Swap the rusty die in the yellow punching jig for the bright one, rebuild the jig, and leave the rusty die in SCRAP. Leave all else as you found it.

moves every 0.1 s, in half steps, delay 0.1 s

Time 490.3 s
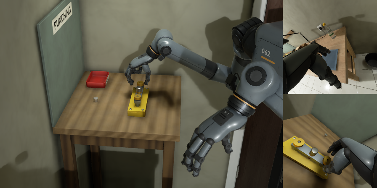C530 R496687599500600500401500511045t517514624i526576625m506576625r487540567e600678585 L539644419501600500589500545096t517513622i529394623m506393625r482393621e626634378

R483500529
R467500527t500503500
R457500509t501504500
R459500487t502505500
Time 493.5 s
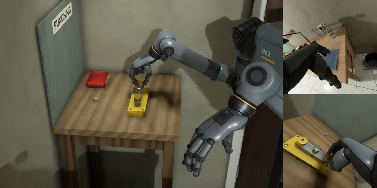C530 R499687598501600500401501511018t516530623i525566624m506564623r487541562e602678585 L539644419501600500589500545096t517513622i529394623m506393625r482393621e627634378

R500468500t505526489i499486495m500490495r500500497
R498462501t503520493i499490497m500494497
R489458512t502513496i500493498m500497498r500501497
R480476528t499486505i500506503m500506504r500500508
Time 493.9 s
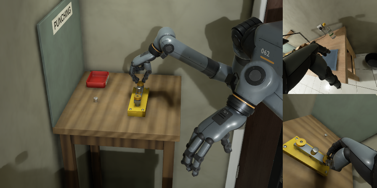C530 R499682598500600500401500511000t518546617i525558622m506558620r487541559e599677587 L539644419500600500589500545096t517513622i529394623m506393625r482393621e626634378

R466490553
R455502569
R452524574r500500502
R456548569
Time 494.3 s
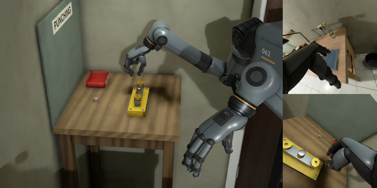C530 R492680608500600500401500511017t517530623i525564625m506564625r487540566e593674591 L539644419501600500589500545096t517513622i529394623m506393625r482393621e627634378

R474568541
R490578514
R499570503
R502554499
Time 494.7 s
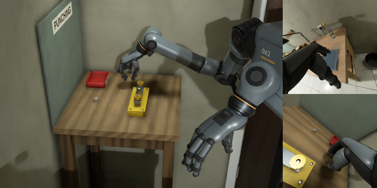C530 R486693618500600499401500511019t517529623i525564625m506564625r487540567e590674591 L539644419500600500589500545096t517513622i529394623m506393625r482393621e627634378

R502534499502500499500
R502520499
R499510498
R500506500
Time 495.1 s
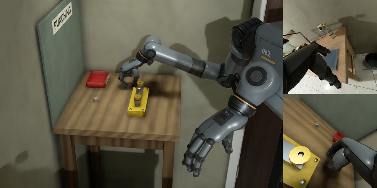C530 R486702618500600500401500511019t517529623i525564625m506564625r487540567e591676589 L539644419501600500589500545096t517513622i529394623m506393625r482393621e627634378

hold
hold
hold
R502480499t500495500i501505500m500505500
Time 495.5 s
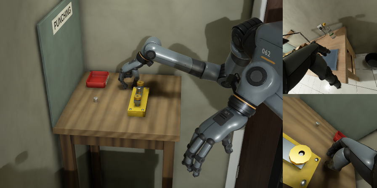C530 R486702618500600500401500511019t517529623i525564625m506564625r487540567e591676589 L539644419501600500589500545096t517513622i529394623m506393625r482393621e627634378

R500456500t500489500i501511500m500511500
R500436500t500489500i501510500m500510500
R503424497t500493500
R513420478
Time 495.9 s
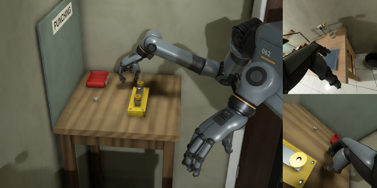C530 R486692618500600500401500511039t517519624i526574625m506575625r487540567e590674591 L539644419501600500589500545096t517513622i529394623m506393625r482393621e627634378

R525426457i500501500m500501500
R539454437
R549484423
R545508429498500501500
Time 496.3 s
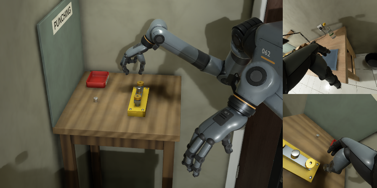C530 R494680605500600501401500511042t517517624i526576625m506576625r487540567e595675591 L539644419501600500589500545096t517513622i529394623m506393625r482393621e626634378

R533524448
R517536471
R502538493
R483526519 L500500500
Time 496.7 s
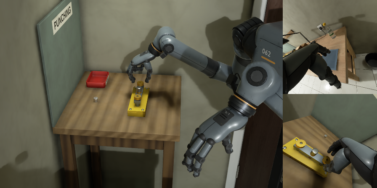C530 R498686598500600500401500511042t517517624i526576625m506576625r487540567e601677586 L539644419501600500589500545096t517513622i529394623m506393625r482393621e627634378

R468508535
R459500527
R454500508
R457500488t501504500
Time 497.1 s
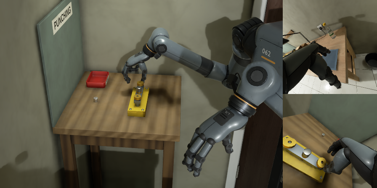C530 R492687603500600500401500511046t515514624i526576625m506576625r487540567e596676588 L540644419500600500589500545096t517513622i529394623m506393625r482393621e627634378

R468500471t502504500
R492498460
R516498460t503500500
R537500472t502497501
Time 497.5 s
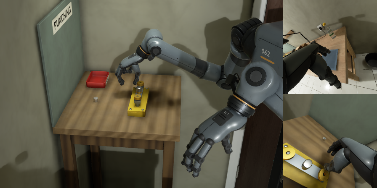C530 R487687596500600500401500511036t517523623i526576625m506576625r487540567e591677587 L539644419501600500589500545096t517513622i529394623m506393625r482393621e627634378

R547502490t501494501
R545502512t499492501
R536502530t497493500
R528502524t495496500
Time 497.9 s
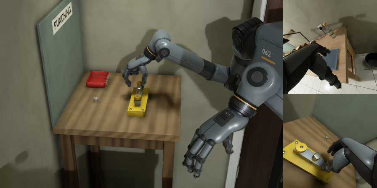C530 R496687597500600500401500511044t520515624i526576625m506576625r487540567e599677586 L540644418500600500589500545096t517513622i529394623m506393625r482393621e627634378

R520502508t496500499
R509500497t499502500
hold
R501500497
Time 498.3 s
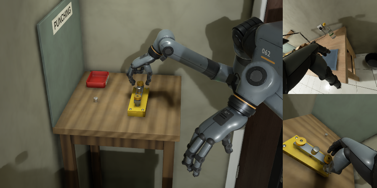C530 R498687598500600500401500511043t517516624i526576625m506576625r487540567e602677585 L539644419501600500589500545096t517513622i529394623m506393625r482393621e627634378

Rt500501500
hold
hold
R492498501
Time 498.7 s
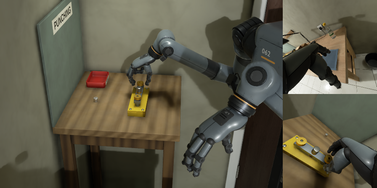C530 R498687598500600500401500511042t517517624i526576625m506576625r487540567e602677585 L539644419501600500589500545096t517513622i529394623m506393625r482393621e627634378

R485498505
R481498519
R477500531
R466500525
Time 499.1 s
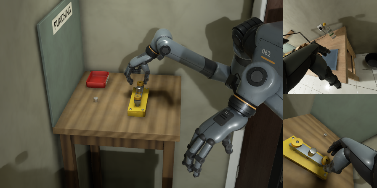C530 R495687602500600500401500511045t516515624i526576625m506576625r487540567e598677588 L540644419500600500589500545096t517513622i529394623m506393625r482393621e627634378

R458500508t501503500
R459500487
R470500470t502503500
R492498460
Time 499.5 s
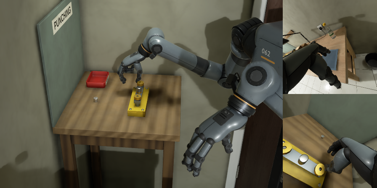C530 R487687602500600500401500511041t515519624i526576625m506576625r487540567e592676589 L539644419501600500589500545096t517513622i529394623m506393625r482393621e627634378

R516500460t503499500
R535500473t502497500
R546500492t501495500
R543502514t499493500
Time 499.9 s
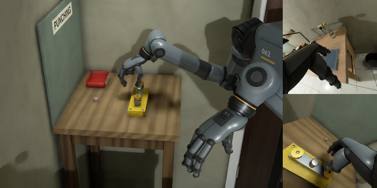C530 R491687594500600500401500511038t520521623i526576625m506576625r487540567e596678586 L539644418501600500589500545096t517513622i529394623m506393625r482393621e627634378

R536502530t497494500
R527502522
R519502506t496499500
R509500497t499501500
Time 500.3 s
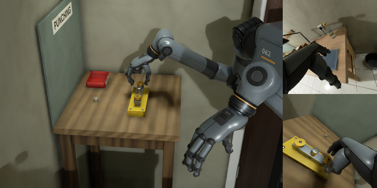C530 R498687598500600500401500511044t517515623i526576625m506576625r487540567e602677586 L539644419501600500589500545096t517513622i529394623m506393625r482393621e627634378

Rt500502500
hold
hold
R501500502
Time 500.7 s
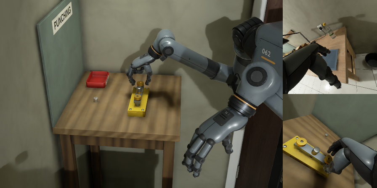C530 R498687598500600500401500511043t517517623i526576625m506576625r487540567e602677586 L539644419500600500589500545096t517513622i529394623m506393625r482393621e627634378

hold
R502500499t500502500i500497500m500497500
R504502499t500508500i499491500m500491500
R504504499t500511500i499489500m500489500
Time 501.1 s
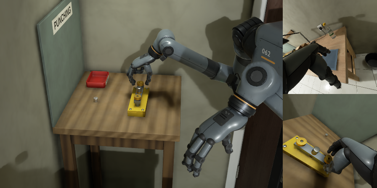C530 R499687598500600500401500511036t517520623i526572625m506572625r487540567e602677586 L539644419501600500589500545096t517513622i529394623m506393625r482393621e627634378

Rt500505499i500497499m500497499
Rt502522494i499489497m500489496r500500498
Rt505540482i498479492m500481491r500500497
Rt507549472i498472489m500476488r500500497
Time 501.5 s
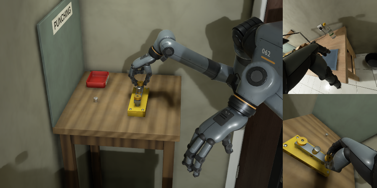C530 R499687598500600500401500511019t517529622i525566624m506564623r487540565e603677585 L539644419501600500589500545096t517513622i529394623m506393625r482393621e627634378

R500500500i498473488r500500497
Rt508546474i498473489m500478489r500500497
R500496500t508540480i498477491m500481491r500500497
R500492500t508534485i498481493m500484493r500500497
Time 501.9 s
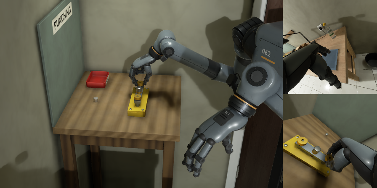C530 R499687598500600500401500511018t514530622i525565624m506564623r487540561e603677585 L539644419500600500589500545096t517513622i529394623m506393625r482393621e627634378

R500486500t507528489i499484495m500487495
R500482500t506521493i499488497m500491497r500501497
R500480500t504514496i499492498m500495498
R499478503t502507498i499494498m500497499r500501497
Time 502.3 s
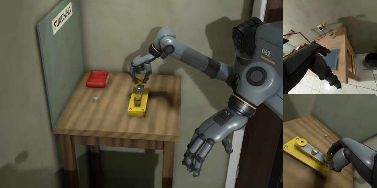C530 R499684598500600500401500511020t518529623i525567625m506564624r487541558e601677587 L539644419501600500589500545096t517513622i529394623m506393625r482393621e627634378

R491478516t501508498i499492498r500501498
R481478530t501514496i499490497m500495498r500501499
R467486552t502523492i499486496m500491496
R456498567t504532487i498482494m500486494r500501501
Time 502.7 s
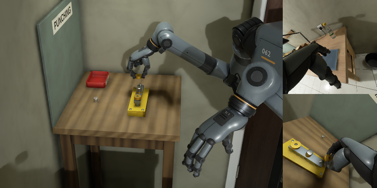C530 R495680604500600500401500511020t517528623i525566624m506564623r486542556e596675590 L540644419500600500589500545096t517513622i529394623m506393625r482393621e627634378

R452524574t504533486i498481493
R455548569i498480493m500486494
R473570544t504532487
R490578514t504529489i499482494m500488495
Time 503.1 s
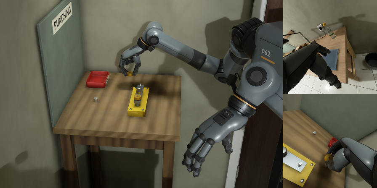C530 R486689618500600499401500511019t516529623i525566624m506563623r486543557e589673593 L539644419500600500589500545096t517513622i529394623m506393625r482393621e627634378

R500570500t504526491i499485495m500489496
R503552497t504522493i499487496m500491497
R502534499t503519494i499488497m500493497
R500520500502500499500t503517495i499490497m500494497
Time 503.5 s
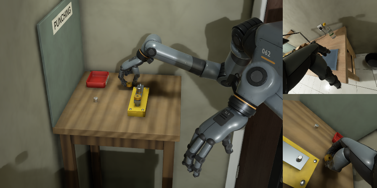C530 R486701618500600499401500511019t517529623i525566625m506563624r486543557e591675590 L539644419501600500589500545096t517513622i529394623m506393625r482393621e627634378

R500510500t502515496m500495498
R502504499t502514496i499490497
R502502499t502517495i499489497m500494498
Rt503521493i499487496m500492497
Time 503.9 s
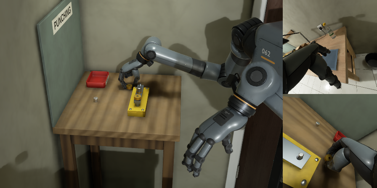C530 R486702618500600500401500511020t517528623i525566624m506563624r486543557e592675590 L539644419501600500589500545096t517513622i529394623m506393625r482393621e627634378

Rt503524492i499486496m500491497
Rt503525491i499485495m500490496
Rt502519494i499489497m500493497
Rt501506499i500496499m500497499
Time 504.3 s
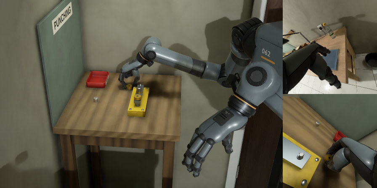C530 R486703618500600500401500511019t517529623i525566625m506563624r486543557e592675590 L539644419501600500589500545096t517513622i529394623m506393625r482393621e627634378

Rt500499500i500501500m500501500
Rt500499500i500501500m500501500
Rt500499500i500502500m500502500
Rt500498500i500502500m500502500
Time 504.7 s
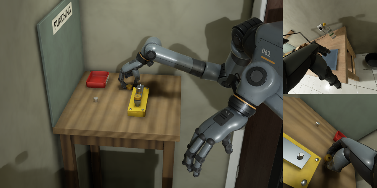C530 R486703618500600500401500511024t517526623i525568625m506565624r486543557e592675590 L539644419501600500589500545096t517513622i529394623m506393625r482393621e627634378

Rt500494500i501505500m500507500r500499501
Rt500491500i501507500m500510500r500499505
Rt500494500r500497507
Rr500498507
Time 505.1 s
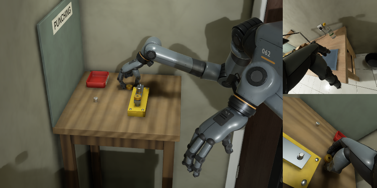C530 R486702618500600500401500511038t517520623i526574625m506573624r487542560e592675590 L539644419501600500589500545096t517513622i529394623m506393625r482393621e627634378

Rt500499500r500499505
hold
hold
hold
R500496500
